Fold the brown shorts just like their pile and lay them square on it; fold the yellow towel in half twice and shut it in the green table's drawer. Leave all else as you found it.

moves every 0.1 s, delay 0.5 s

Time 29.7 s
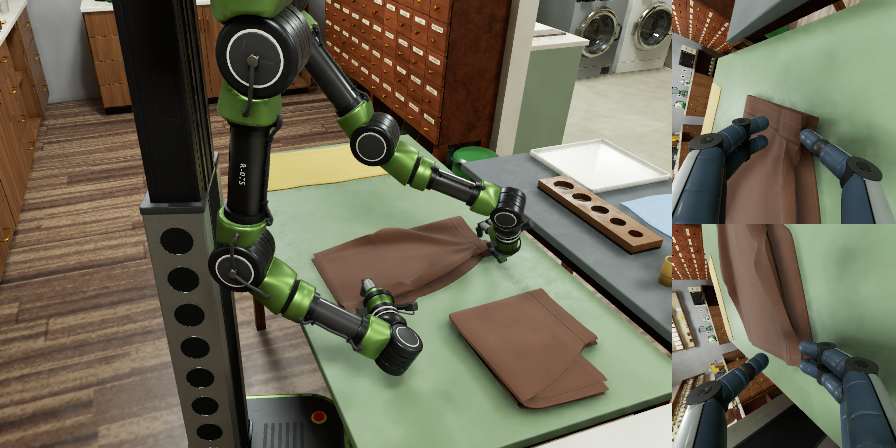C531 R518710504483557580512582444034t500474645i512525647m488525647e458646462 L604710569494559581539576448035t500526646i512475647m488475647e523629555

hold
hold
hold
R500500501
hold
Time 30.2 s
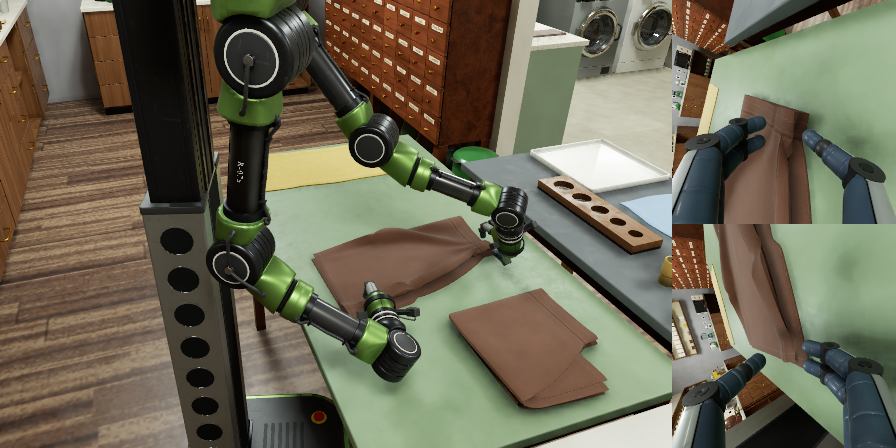C531 R519709500486557581510582444040t500471645i512528647m488528647e457646463 L605708565496560580540574446040t500529646i512472647m488472647e522630553

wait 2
R499497503496499499500 L498497502497500500500
R500494506492498498500t500498500i500501500m500501500 L497495503493499500500t500501500i500498500m500498500
R500492511487497497500 L495492505487499500500
R500490514483496496500t500497500i500503500m500502500 L494490507482499500500t500502500i500497500m500497500
R500490516480496495500i500502500 L493490509480500500500t500502500
R502491516479496495500t500498500i500503500m500503500 L493491509479500500500t500503500i500498500m500498500
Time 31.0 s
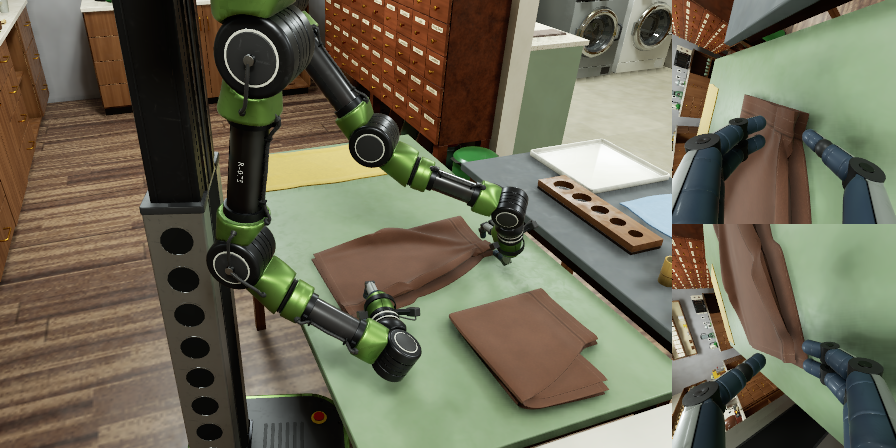C531 R519709500486558580510582443040t500471645i512528647m488528647e457646463 L605708565496561579540574445040t500529646i512472647m488472647e522630553

R502493517479496495500 L494493509479500500500
R502494517480496495500t500498500 L494495509479499499500i500498500m500498500
R502496516480496494500t500499500 L495497509479499498500i500499500m500499500
R502498515480496494500 L494499509479500498500
R501500516480497493500 L494500509480500497500
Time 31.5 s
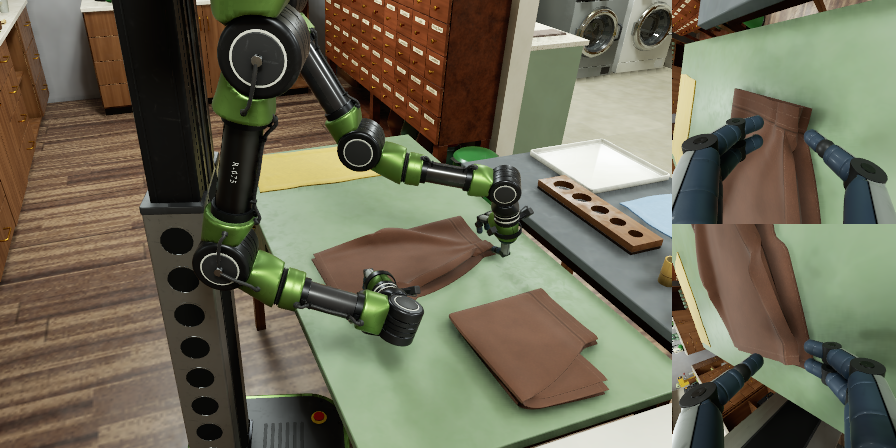C531 R520706505486575565517566427045t500468645i512530647m488530647e451645461 L603705567496577564540560431044t500531646i512470647m488470647e516635559

R501502517480497493500t500499500i500501500m500501500 L494502510480500496500t500501500i500499500m500499500
R502503517480497493500 L495503510480500496500
R502504517480497493500 L494504510480500496500
R502505516480498493500 L495505509480500496500
R501506515480498493500 L495506509480500496500
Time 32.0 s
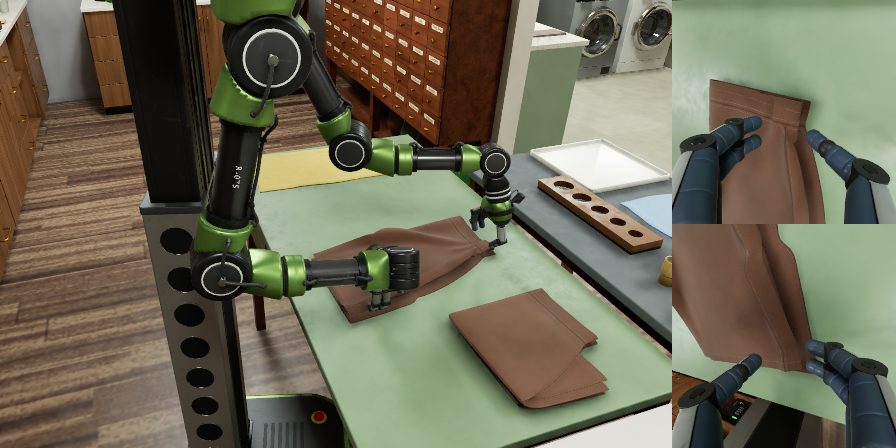C531 R521705512490593534527536411048t500467645i512532647m488532647e450644451 L600704571497594534542532415048t500533646i512468647m488468647e508639568

R501506513480497493500 L495506508480500496500
R501506511481497493500 L495507508481499496500
R500510509485498494500 L495511507485499497500
R499514507 L495515506491500498500
R499515505496500499500 L496515503496500499500
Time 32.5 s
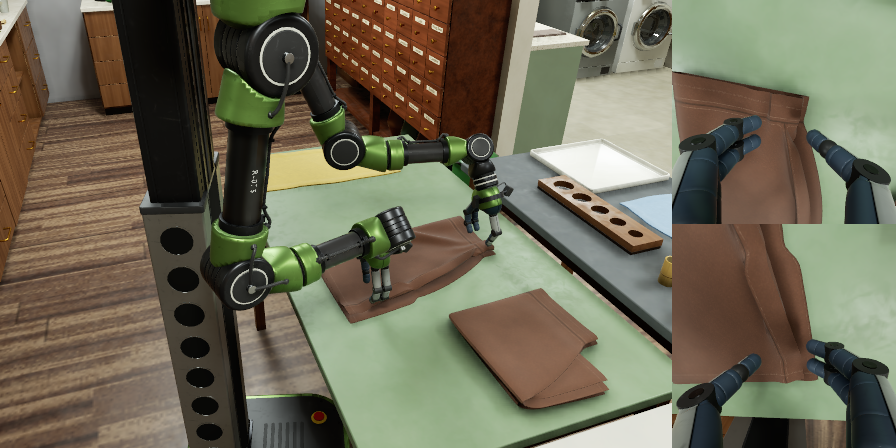C531 R522708518499600503533504406049t500466645i512532647m488532647e460646448 L599707574503600505543503410049t500534646i512467647m488468647e504641574

R499513502 L497513501
R499508501500500500500
L499503500
hold
R499500499
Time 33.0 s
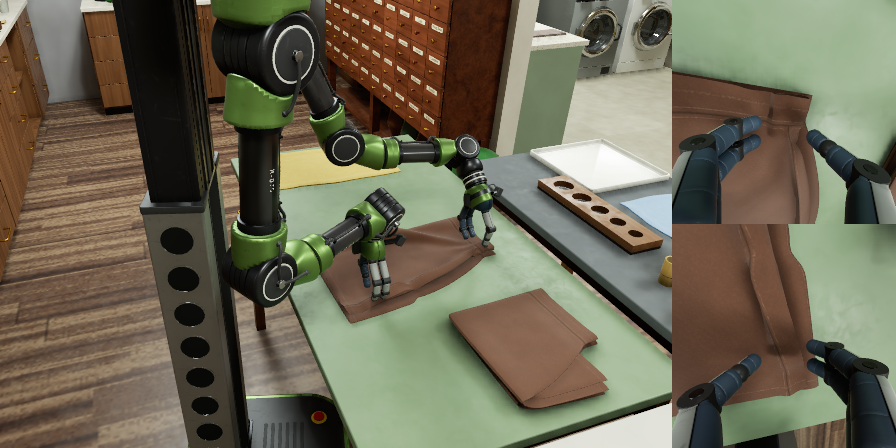C531 R523712522506598484535483408049t500466645i512532647m488532647e467647451 L597711576507599485543484411049t500534646i512467647m488467647e504641578

hold
hold
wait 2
R499500499 L499499499
hold
hold
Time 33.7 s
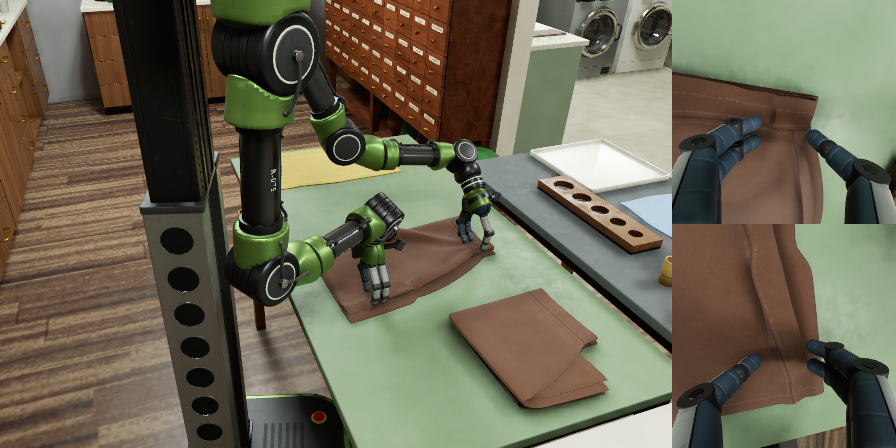C531 R523715522506598483535482408049t500466645i512532647m488532647e468647451 L597714577507599485543483411049t500534646i512467647m488467647e504641579

R499500498 L497498497
R500500497 L495497495
R500500495 L492495492
R501500494 L489495491
R501501493 L487495490
R502501493 L487496489
R502500492 L487497489
R502500492 L487498489499500500500
R502500492 L486499489499498500500
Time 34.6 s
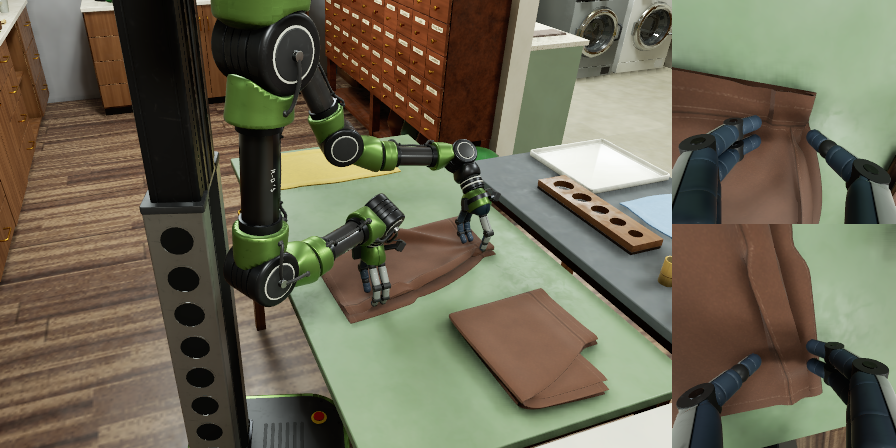C531 R523715521506598483535482408049t500466645i512532647m488532647e467647451 L596713575507599485543483411049t500534646i512467647m488467647e502641578

R502500492 L486499489499496500500
R502499492 L486500489500495500500
R501499492 L486499489500494499500
R502499492 L486500489500494499500
R502500492 L485500490500494500500
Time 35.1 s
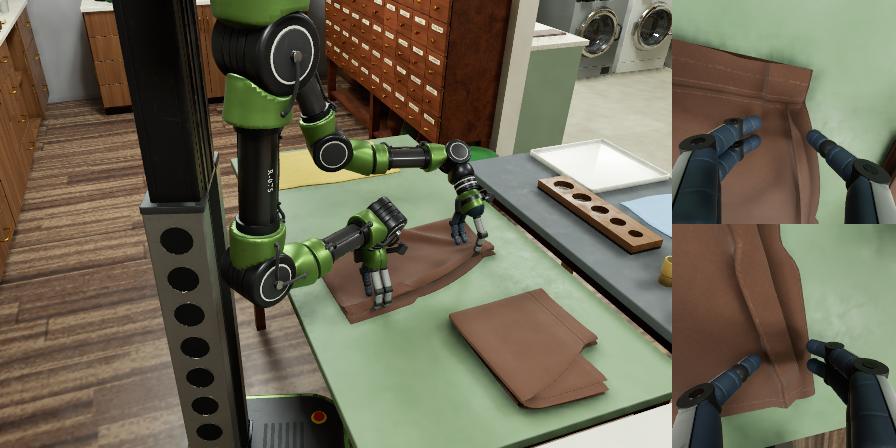C531 R524715518506598484535483408050t500466645i512532647m488532647e466647450 L590712571507599485543483411049t500534646i512467647m488467647e496644576

R502500492 L486500490500494500500
R502500492 L486500490500494500500
R503500491 L486500489500494500500
R503500490 L486500489500494500500
R503500489 L486502489500495500500
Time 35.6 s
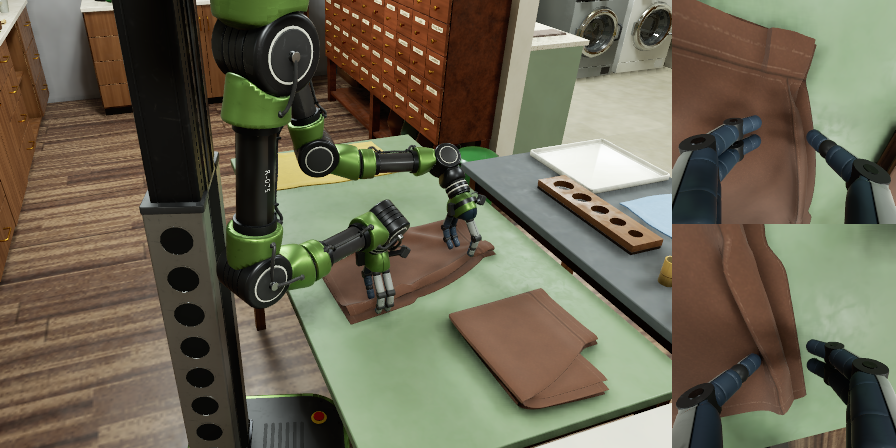C531 R525715514506598484535483408050t500466645i512532647m488532647e464647450 L584712566509598485550482415049t500534646i512467647m488467647e486646572

R503499487 L487502489
R504499486 L487503489
R505499486 L488504490
R504499488 L491505492
R503499490 L494504495
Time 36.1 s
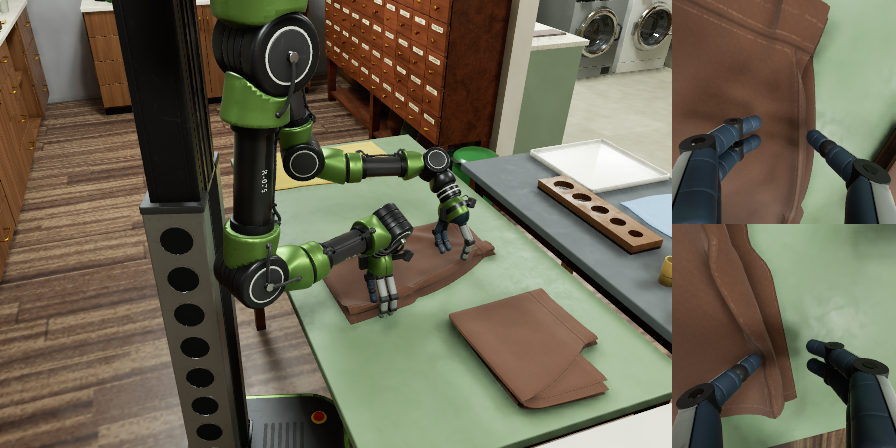C531 R527715511506598484535483408050t500466645i512532647m488532647e463647449 L578712561510598486558483420049t500534646i512467647m488467647e477647570

L497502497
Rt500501500
R500500499
hold
hold
